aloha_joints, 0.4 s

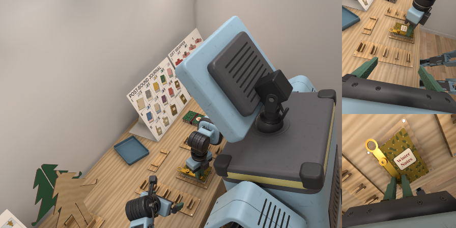R joints 67 34 -76 123 56 -98 105, 330 -116 45, 0 0 -100, -39 -92 0, 15. L joints 46 46 -41 124 -98 71 -36, 367 105 132, 0 -70 -71, -100 0 1, 110. Torso joints 471. Base. Camera 3 605 1056, 41 -66 -64, -88 -47 -7
[0.801, 0.810, -0.709, 2.168, -1.718, 1.231, -0.625, 1.00, 1.161, 0.601, -1.325, 2.148, 0.978, -1.717, 1.826, 0.14, 0.471, 0.000, 0.000, 0.000]

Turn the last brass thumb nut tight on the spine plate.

[0.801, 0.810, -0.709, 2.168, -1.718, 1.231, -0.625, 1.00, 1.159, 0.600, -1.323, 2.147, 0.978, -1.717, 1.833, 0.27, 0.472, 0.000, 0.000, 0.000]
